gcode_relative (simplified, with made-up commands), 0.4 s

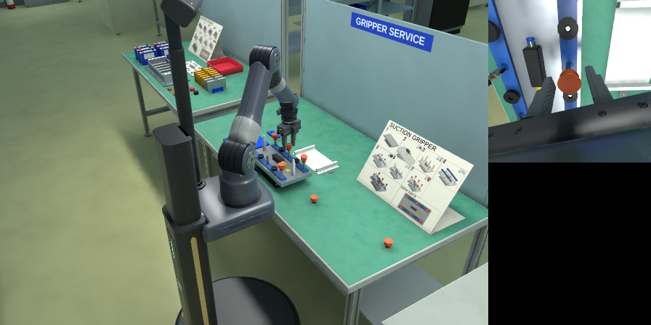R 443 255 133, 0 0 -100, 96 27 0, 46. Base. Camera -483 -1179 1140, 37 76 -54, 88 -46 -5

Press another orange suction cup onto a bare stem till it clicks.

G91 G1 X0.3 Y-9.7 Z21.2
